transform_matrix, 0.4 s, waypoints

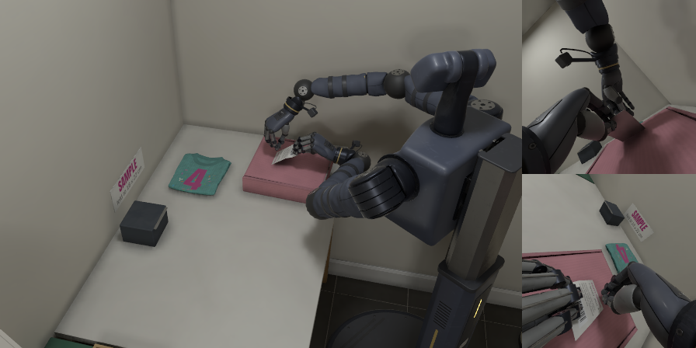R 657 -9 117, 0 0 -100, 31 95 0, 0, tips 14 42 123, 21 51 126, 4 50 125, -12 51 121, -28 53 109. L 587 -40 133, 76 45 -47, -41 -22 -88, 0, tips 16 -40 123, 21 -51 125, 4 -50 125, -12 -47 122, -28 -49 110. Base. Camera -474 1068 1264, 58 -51 -63, -66 -75 0
right matrix: -0.951 0.311 -0.001 0.657 0.311 0.951 -0.003 -0.009 0.000 -0.003 -1.000 0.117; gripper: 0.000; thumb: 0.014 0.042 0.123; index: 0.021 0.051 0.126; middle: 0.004 0.050 0.125; ring: -0.012 0.051 0.121; little: -0.028 0.053 0.109
left matrix: 0.506 -0.413 0.757 0.587 -0.862 -0.223 0.455 -0.040 -0.019 -0.883 -0.469 0.133; gripper: 0.000; thumb: 0.016 -0.040 0.123; index: 0.021 -0.051 0.125; middle: 0.004 -0.050 0.125; ring: -0.012 -0.047 0.122; little: -0.028 -0.049 0.110
base: 0.000 0.000 0.000

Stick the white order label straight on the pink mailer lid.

right matrix: -0.950 0.311 -0.001 0.649 0.311 0.950 -0.003 -0.006 0.000 -0.003 -1.000 0.107; thumb: 0.015 0.044 0.122; index: 0.022 0.049 0.125; middle: 0.004 0.049 0.125
left matrix: 0.506 -0.433 0.746 0.579 -0.862 -0.234 0.449 -0.045 -0.020 -0.870 -0.492 0.118; thumb: 0.016 -0.051 0.119; index: 0.020 -0.043 0.121; middle: 0.005 -0.046 0.123
